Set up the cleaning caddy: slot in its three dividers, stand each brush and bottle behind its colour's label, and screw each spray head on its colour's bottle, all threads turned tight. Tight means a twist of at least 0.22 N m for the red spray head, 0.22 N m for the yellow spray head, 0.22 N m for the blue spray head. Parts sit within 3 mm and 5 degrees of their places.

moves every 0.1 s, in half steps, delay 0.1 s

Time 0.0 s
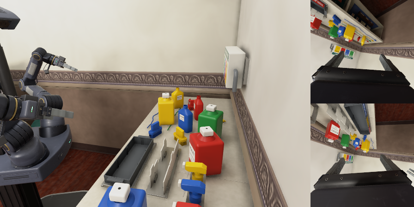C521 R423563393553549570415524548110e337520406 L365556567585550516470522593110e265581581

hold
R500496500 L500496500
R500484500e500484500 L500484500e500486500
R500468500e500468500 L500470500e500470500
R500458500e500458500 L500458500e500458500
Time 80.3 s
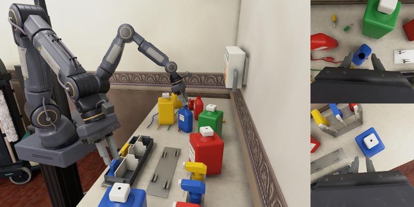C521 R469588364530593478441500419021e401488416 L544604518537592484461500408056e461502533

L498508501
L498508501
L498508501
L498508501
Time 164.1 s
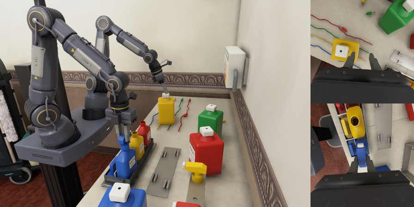C521 R468600412499600501588501453023e410489424 L515588529537593503509500400043e430490543

R498500501497618499500
R498500501498616501500
R497498499500614500500e514516561
R497500499500616500500
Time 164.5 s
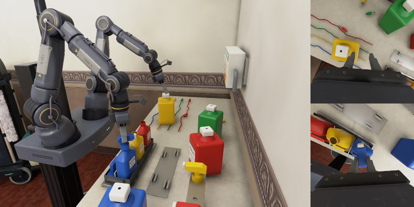C521 R468600412500600500520500402023e413491436 L515588530537593503509500400043e430490543

R498500501498616501500
R497500499500616500500e521530569
R497500499500618500500
R497500499500616500500
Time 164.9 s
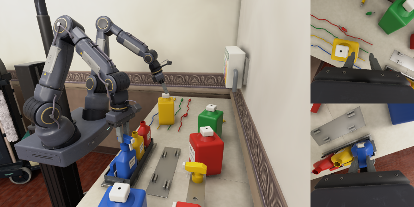C521 R468600412500600501438500421023e416496451 L515588530537593503509500400043e430490543

R497498499498618501500
R497500499500614500500e527546561
R497500499500614500500
R497500499500616500500
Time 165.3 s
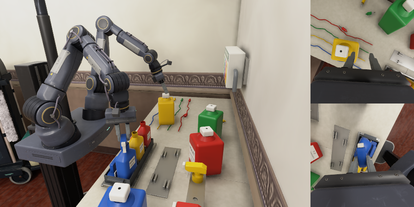C521 R468600412500600500400500497023e422505464 L515588530537593503509500400043e430490543

R497500499500616500500e526552546
R497500499500616500500
R497500499498618501500
R497500499500616500500e523554534
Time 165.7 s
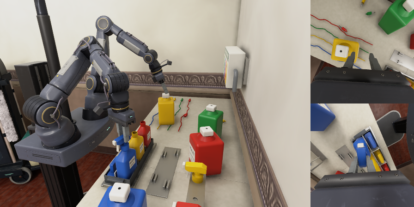C521 R468600412500600500426500567023e427516474 L515588530537593503509500400043e430490543

R497500497500616500500
R497500497500606500500
R497498499500576500500e514536516
R497498499500548500500
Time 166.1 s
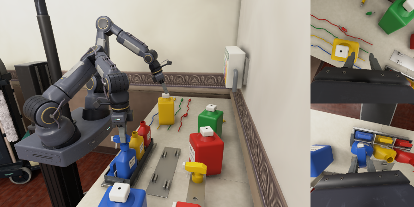C521 R468600412500600500507500600023e432526480 L515588530537593503509500400043e430490543

R497500499500530500500
R497500499500518500500
hold
R497498497500502500500
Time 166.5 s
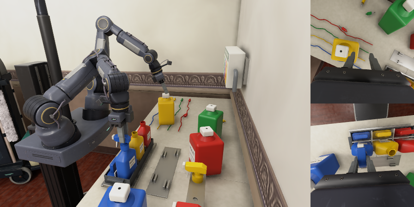C521 R468600413500600500527500596023e433530481 L515588530537593503509500400043e430490543

hold
hold
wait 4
R497498497498500501523
hold
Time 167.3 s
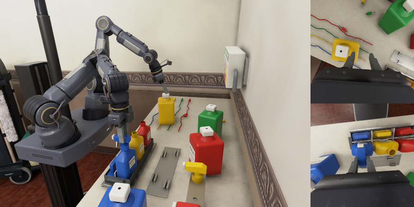C521 R468600412500600500528500596023e433530481 L515588530537593503509500400043e430490543

R497500499500500500500
hold
hold
hold
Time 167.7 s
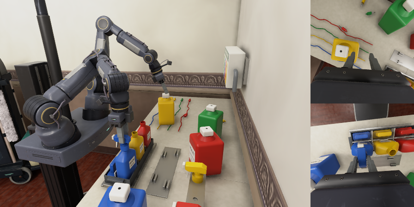C521 R468600412500600500528500596035e433530481 L515588530537593503509500400043e430490543

hold
hold
R497494499
R497482499
R497470499500498500500
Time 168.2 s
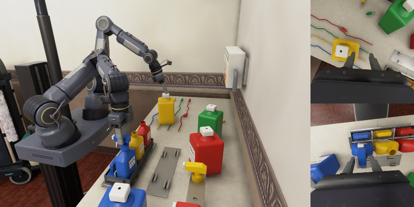C521 R468600412500600500528500596046e433530481 L515588530537593503509500400043e430490543

R497462499500490500500
R497466499499472498500
R497480499499444498500e483470489
R497492499500418500500e483462483
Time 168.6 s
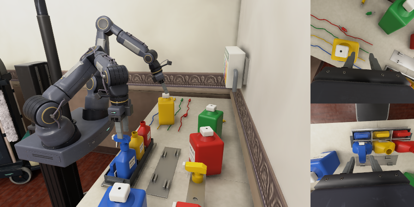C521 R468593412500600500519500598046e430526481 L515588530537593503509500400043e430490543

R497496499500400500500e478454476
R497496499502390499500
R497496499500388500500
R497496499500388500500e471450462
